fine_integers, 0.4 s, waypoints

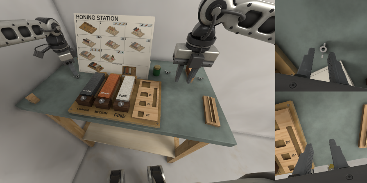R 390 -202 132, 0 0 -100, -26 -97 0, 32. L 588 295 50, 0 0 -100, 84 54 0, 27. Base. Head -5 48. Camera 118 -7 383, 66 -6 -75, -9 -100 0
39015,-20169,13161,31124,-4114,-31,3227,58810,29534,5039,-14987,-27607,43,2706,0,0,0,-867,8427

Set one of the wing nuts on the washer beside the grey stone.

39023,-20071,13175,31155,-4127,-41,3227,59283,29749,2052,-13965,-28180,19,2706,-3,3,-2,-867,8427
